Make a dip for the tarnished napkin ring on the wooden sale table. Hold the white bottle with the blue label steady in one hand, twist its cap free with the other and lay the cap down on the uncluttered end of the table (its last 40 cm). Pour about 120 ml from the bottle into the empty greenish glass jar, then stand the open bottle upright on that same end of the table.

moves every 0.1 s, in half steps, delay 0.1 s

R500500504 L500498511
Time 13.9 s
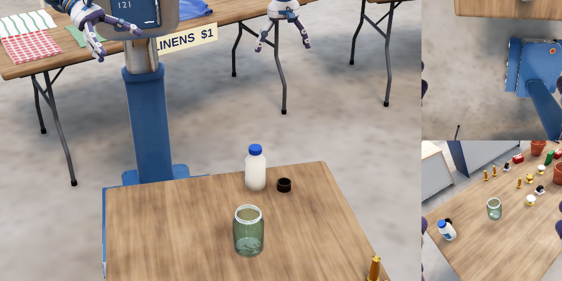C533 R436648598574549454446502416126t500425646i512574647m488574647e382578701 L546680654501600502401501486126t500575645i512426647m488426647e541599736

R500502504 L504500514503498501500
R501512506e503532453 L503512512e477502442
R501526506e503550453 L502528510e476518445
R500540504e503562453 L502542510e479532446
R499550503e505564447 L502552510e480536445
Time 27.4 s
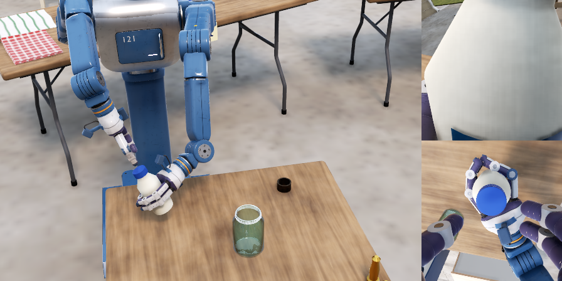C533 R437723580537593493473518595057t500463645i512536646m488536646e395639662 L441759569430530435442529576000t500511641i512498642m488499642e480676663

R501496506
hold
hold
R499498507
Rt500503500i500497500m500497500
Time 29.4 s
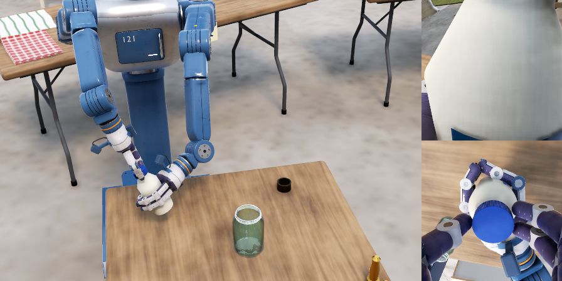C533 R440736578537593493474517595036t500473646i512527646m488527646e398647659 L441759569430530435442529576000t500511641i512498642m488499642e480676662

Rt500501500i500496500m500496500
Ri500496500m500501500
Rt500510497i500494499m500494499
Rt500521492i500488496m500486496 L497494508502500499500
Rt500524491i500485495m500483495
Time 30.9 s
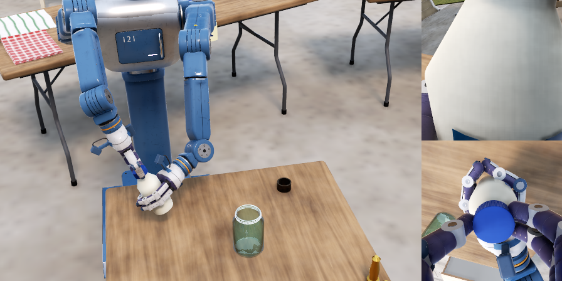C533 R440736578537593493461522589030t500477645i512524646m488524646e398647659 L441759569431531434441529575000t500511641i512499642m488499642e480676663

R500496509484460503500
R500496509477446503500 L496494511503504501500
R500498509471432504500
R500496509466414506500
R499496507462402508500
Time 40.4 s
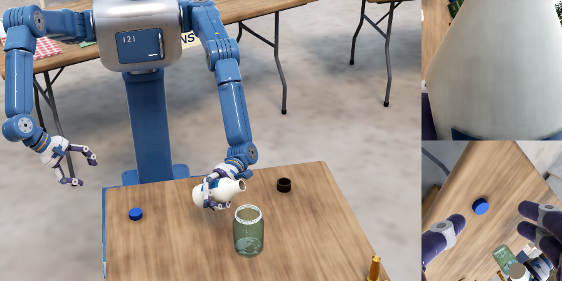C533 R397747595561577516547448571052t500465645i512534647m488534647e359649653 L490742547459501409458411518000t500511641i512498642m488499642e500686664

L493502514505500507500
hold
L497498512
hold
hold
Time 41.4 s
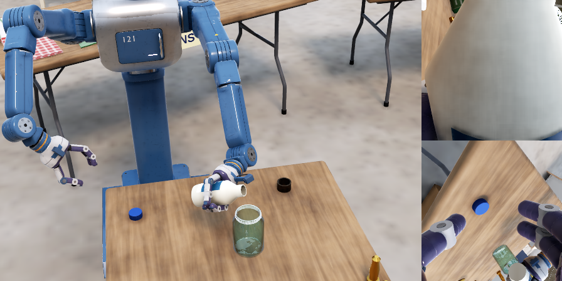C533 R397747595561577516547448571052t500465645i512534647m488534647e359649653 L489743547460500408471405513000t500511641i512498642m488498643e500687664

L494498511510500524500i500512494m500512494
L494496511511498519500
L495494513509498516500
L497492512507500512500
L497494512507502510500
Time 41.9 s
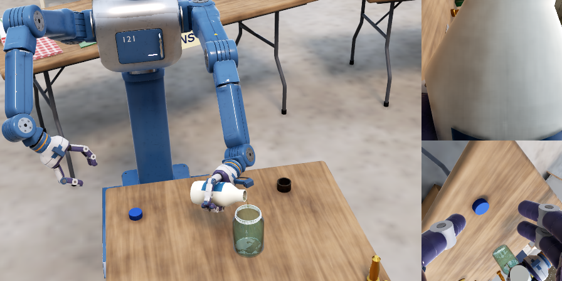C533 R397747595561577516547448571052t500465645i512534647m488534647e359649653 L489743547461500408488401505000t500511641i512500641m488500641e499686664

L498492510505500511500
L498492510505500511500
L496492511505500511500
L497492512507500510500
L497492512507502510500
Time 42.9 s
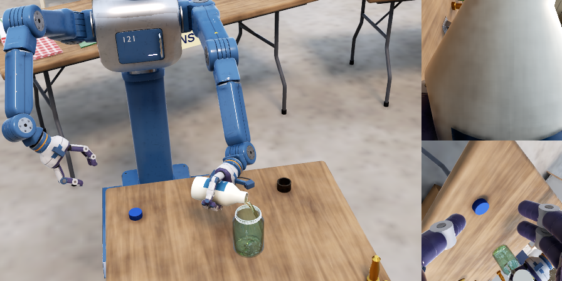C533 R397747595561577516547448571052t500465645i512534647m488534647e359649653 L489741547461500408501400500000t500511641i512500641m488500641e499685664

hold
hold
hold
hold
hold
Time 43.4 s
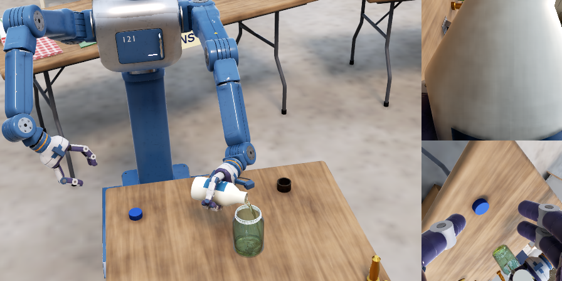C533 R397747595561577516547448571052t500465645i512534647m488534647e359649653 L490741547461499408501400500000t500511641i512500641m488500641e499685664

hold
hold
hold
L497496512503500501500
L497496512504500505500
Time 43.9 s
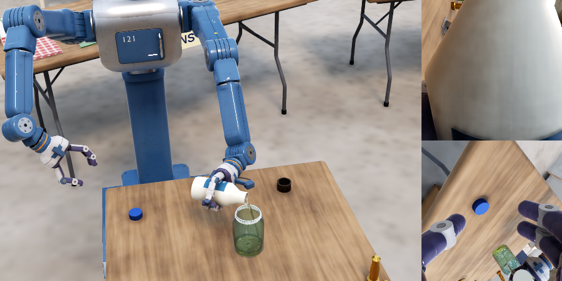C533 R397747595561577516547448571052t500465645i512534647m488534647e359649653 L490741547461500408502400500000t500511641i512500641m488500641e499685664

L497494512505500507500
L497494512506500508500
L498492510506500508500
L498492510503502507500
L498492510503502507500
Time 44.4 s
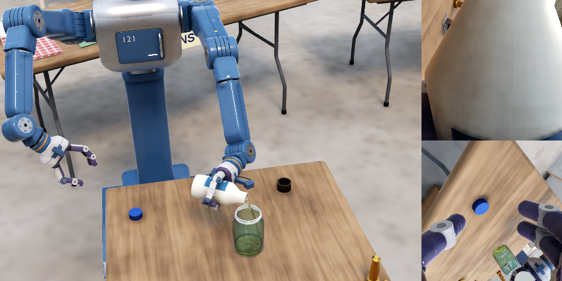C533 R397747595561577516547448571052t500465645i512534647m488534647e359649653 L490740547461500408508400496000t500511641i512500641m488500641e500683664

L498494510
L498494510503500503500
hold
hold
hold
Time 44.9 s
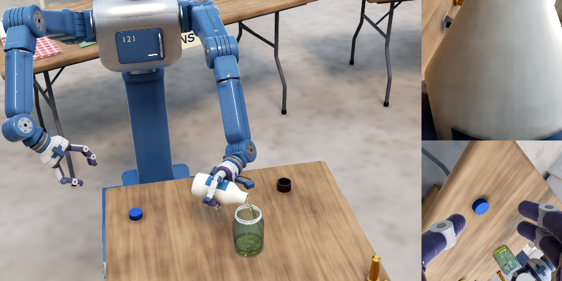C533 R397747595561577516547448571052t500465645i512534647m488534647e359649653 L490739547461501408511401494000t500511641i512500641m488500641e500683664

hold
hold
hold
hold
hold
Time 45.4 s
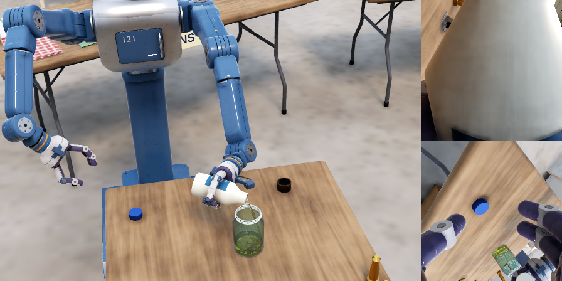C533 R397747595561577516547448571052t500465645i512534647m488534647e359649653 L490739547461501408511401494000t500511641i512500641m488500641e500683664

hold
hold
hold
L496500511498500496500
L496504511494500492500
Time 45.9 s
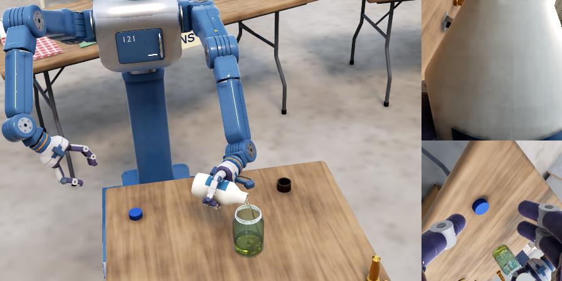C533 R397747595561577516547448571052t500465645i512534647m488534647e359649653 L490740547462501408510401495000t500511641i512500641m488500641e500683664

L494508511490500482500
L492510512489502474500
L491514515488502468500
L493514514487500464500
L495510513487500464500
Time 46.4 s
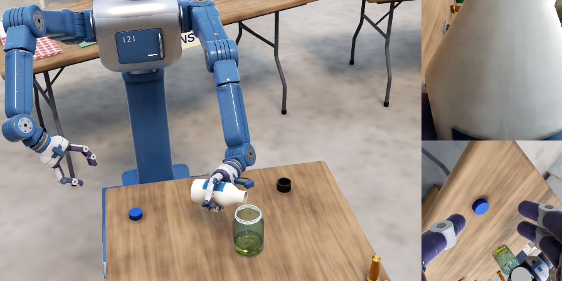C533 R397747595561577516547448571052t500465645i512534647m488534647e359649653 L489743547461499408486401506000t500511641i512500641m488500641e499687664

L497506512487500464500
L501496513487500464500
L501488513485500465500
L495490513485500465500
L486502517487500464500
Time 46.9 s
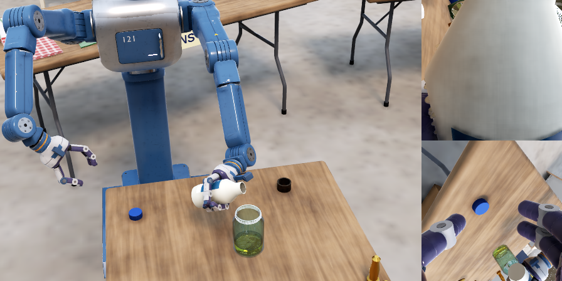C533 R397747595561577516547448571052t500465645i512534647m488534647e359649653 L490742547462499408455413520000t500511641i512500641m488500641e499686664

L468512523487500464500
L452520530485502465500
L446526537485502465500
L452526541484500463500
L467522539485500465500
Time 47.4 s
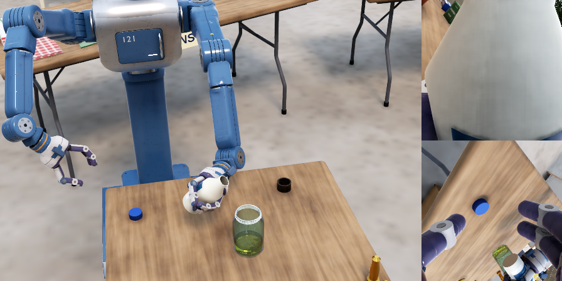C533 R397747595561577516547448571052t500465645i512534647m488534647e359649653 L480748553461499408430435530000t500511641i512500641m488500641e494685663

L479522537485500465500
L489520535484500463500
L497518534484500463500
L502518534484502463500
L506520533485502465500
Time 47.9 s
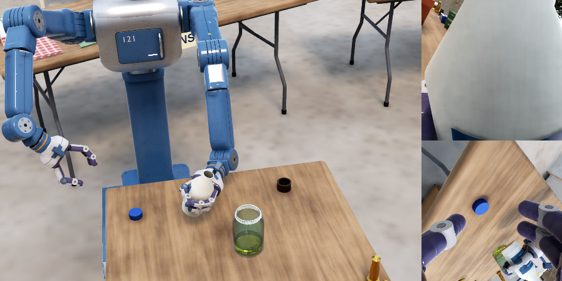C533 R397747595561577516547448571052t500465645i512534647m488534647e359649653 L478754561461499408413467537000t500511641i512500641m488500641e494686663

L507524532485500465500
L509530531487500464500
L511542530487500471500
L509550526490500478500
L504548520494500487500
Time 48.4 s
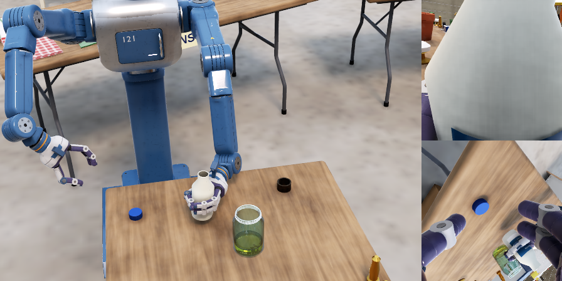C533 R397747595561577516547448571052t500465645i512534647m488534647e359649653 L480764567461499408408496539000t500511641i512500641m488500641e496693664

L500534511
L500516509
hold
L499500507
hold
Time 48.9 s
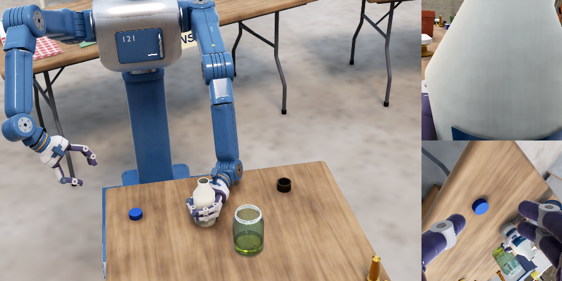C533 R397747595561577516547448571052t500465645i512534647m488534647e359649653 L481769568461499408408499539000t500511641i512500641m488500641e496698664

hold
Lt500491496i500505498m500505498
Lt500499500i500500501m500499500
Lt500502500i500498500m500498500
Lt500503500i500497500m500496500
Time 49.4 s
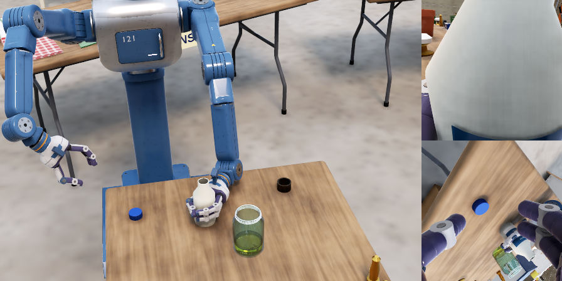C533 R397747595561577516547448571052t500465645i512534647m488534647e359649653 L481769568461499408408499539000t500514642i512497642m488497641e496697664

Lt500511501i500485501m500484502
Lt500528503i500466504m500465504
Lt500543502i500457504m500457504
Lt500529501i500466502m500467502
Lt500511500i500482500
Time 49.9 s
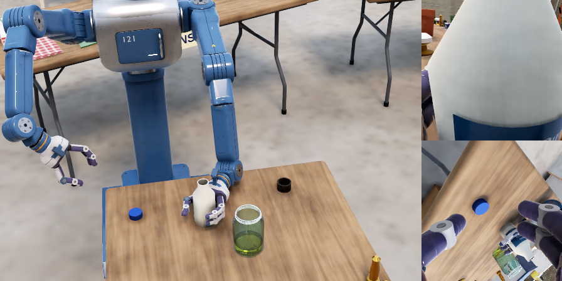C533 R397747595561577516547448571052t500465645i512534647m488534647e359649653 L481769568461499408408499539079t500553645i512456646m488456646e496698664

Li500493500m500493500
hold
hold
hold
hold
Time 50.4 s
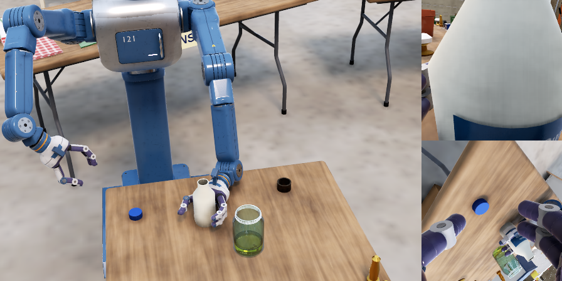C533 R397747595561577516547448571052t500465645i512534647m488534647e359649653 L481769568461499408408499539086t500552645i512449646m488449646e496698664

L501496513
L506496524
L517496543
L528492569
L536482587505500496500
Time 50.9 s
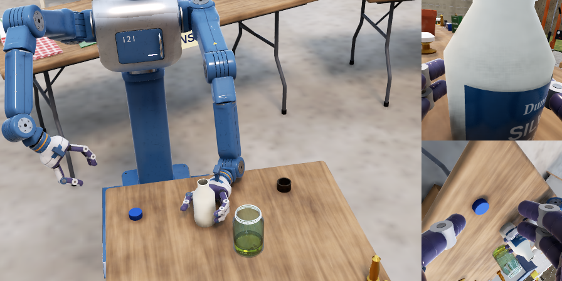C533 R397747595561577516547448571052t500465645i512534647m488534647e359649653 L484769576461499408408499539086t500552645i512449646m488449646e500693664

L541468593515500494500
L536454587522502490500
L530442574527502488500
L521444554524502490500
L513452536516502493500
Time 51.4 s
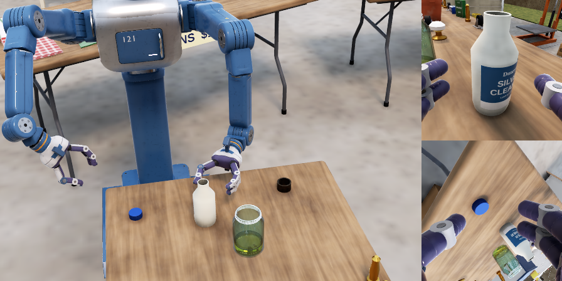C533 R397747595561577516547448571052t500465645i512534647m488534647e359649653 L492758596462519409408499538086t500552645i512449646m488449646e513667670

L506472519
L501486508
hold
hold
L502498504500500500500
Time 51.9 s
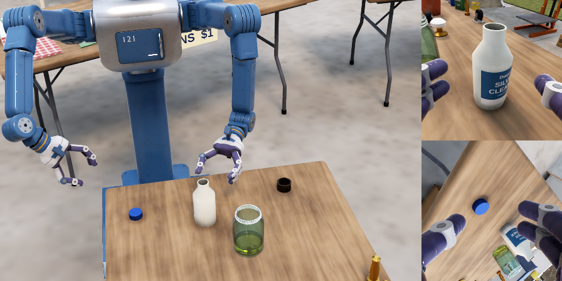C533 R397747595561577516547448571052t500465645i512534647m488534647e359649653 L493755598462522410408499539086t500552645i512449646m488449646e516662673

hold
hold
hold
hold
hold
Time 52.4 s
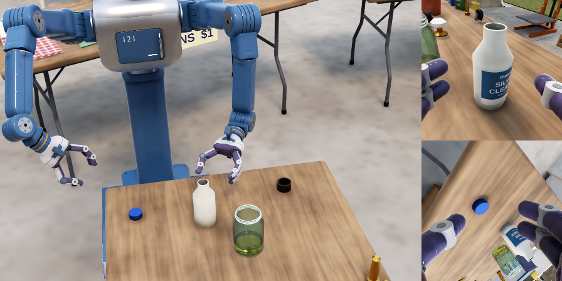C533 R397747595561577516547448571052t500465645i512534647m488534647e359649653 L493755598462522410408499539086t500552645i512449646m488449646e516662673

hold
hold
hold
hold
hold
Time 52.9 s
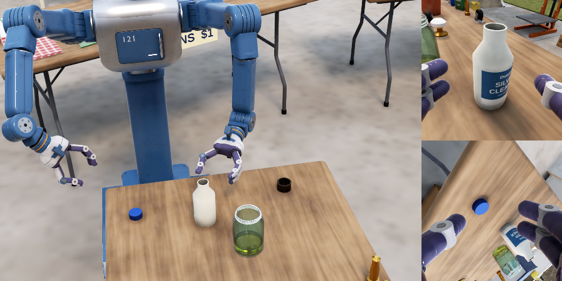C533 R397747595561577516547448571052t500465645i512534647m488534647e359649653 L493755598462522410408499539086t500552645i512449646m488449646e516662673

hold
hold
hold
hold
hold
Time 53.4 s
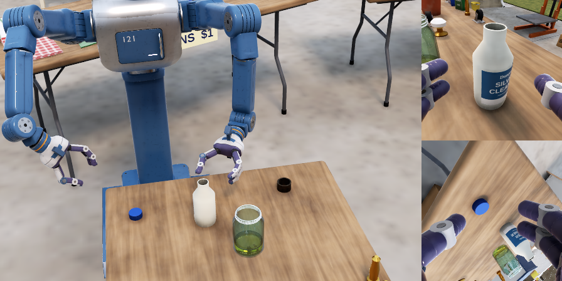C533 R397747595561577516547448571052t500465645i512534647m488534647e359649653 L493755598462522410408499539086t500552645i512449646m488449646e516662673

done
